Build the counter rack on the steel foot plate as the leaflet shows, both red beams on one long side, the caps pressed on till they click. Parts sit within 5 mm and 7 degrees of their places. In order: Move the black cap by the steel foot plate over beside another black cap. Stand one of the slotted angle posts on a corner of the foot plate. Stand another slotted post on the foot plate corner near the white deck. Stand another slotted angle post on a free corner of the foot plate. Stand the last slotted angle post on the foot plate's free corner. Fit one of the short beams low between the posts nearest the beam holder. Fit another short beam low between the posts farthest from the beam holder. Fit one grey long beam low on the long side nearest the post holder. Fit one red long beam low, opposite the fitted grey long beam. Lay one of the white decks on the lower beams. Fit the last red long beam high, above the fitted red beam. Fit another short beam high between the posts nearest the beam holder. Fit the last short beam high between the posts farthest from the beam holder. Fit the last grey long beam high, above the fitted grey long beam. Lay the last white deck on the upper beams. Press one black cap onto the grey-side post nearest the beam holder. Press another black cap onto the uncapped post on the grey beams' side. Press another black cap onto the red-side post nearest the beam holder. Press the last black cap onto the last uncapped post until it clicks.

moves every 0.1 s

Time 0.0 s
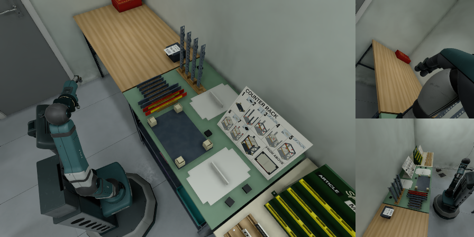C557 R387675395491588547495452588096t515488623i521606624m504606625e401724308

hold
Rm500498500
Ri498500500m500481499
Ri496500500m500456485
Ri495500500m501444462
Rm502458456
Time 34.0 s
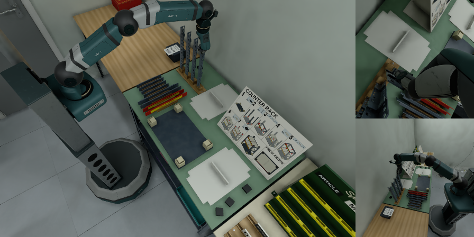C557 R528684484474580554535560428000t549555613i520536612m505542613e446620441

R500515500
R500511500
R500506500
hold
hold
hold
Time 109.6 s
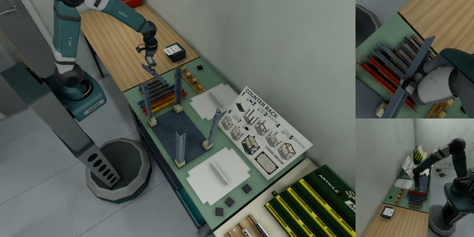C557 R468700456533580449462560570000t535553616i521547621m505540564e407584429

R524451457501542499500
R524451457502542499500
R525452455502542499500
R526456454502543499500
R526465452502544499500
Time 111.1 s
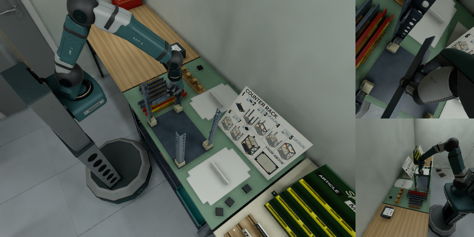C557 R486704413446581476574559532000t535553616i521547621m505540564e424591412

R492547510
R494533507500500501500
R497519504
R499508502
hold
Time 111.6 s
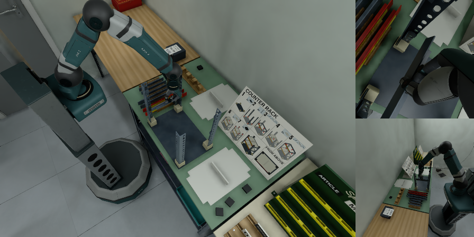C557 R484720416445580476573560531000t535553616i521547621m505540564e432596414

hold
hold
R498501503t491502500i499501501
R496503506
R492505512i499502501
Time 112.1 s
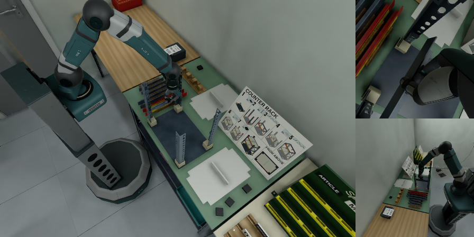C557 R482721418445580476573560531000t535553616i520547622m505540564e431596414

R490506516500501500500
R490506516
R491505514i500501500
R494504511
R495504508
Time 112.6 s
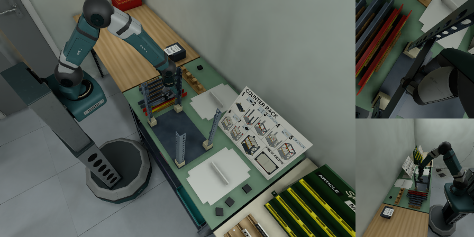C557 R478724425444580477574560531000t534554616i520548621m505540564e431596418

R497506505
R498508503
R498509503
R498508503
R498508503
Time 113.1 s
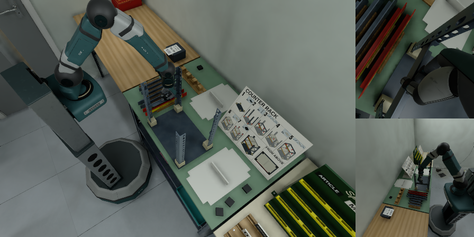C557 R477728427444580477574560531000t534553616i520547621m505540564e433598419

R498508503
R499507501
R500505499t493501500
R501503498
R502501498
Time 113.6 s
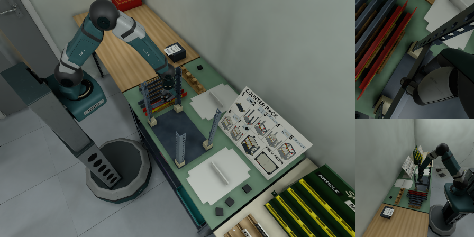C557 R477730426445580477574560531000t534553616i520547621m505540564e435599420

hold
R501500499
hold
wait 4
Rt510493502i502501501
Rt511490503
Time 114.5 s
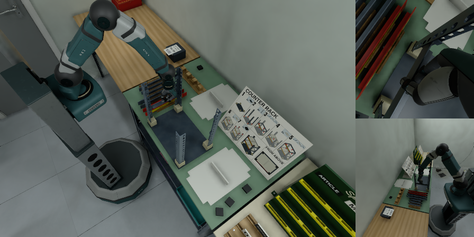C557 R477730426445580477574560531000t536552617i520547621m505540564e435600419

Rt510487504
R499501500t509495500i501501500
Rt508503496
Rt505507495i499501500
hold
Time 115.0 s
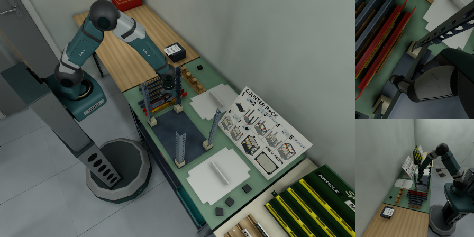C557 R477731426444580477574560531000t551546616i521547621m505540564e435600419

R500500500
Ri498502501
hold
Ri499502501
Ri501501501
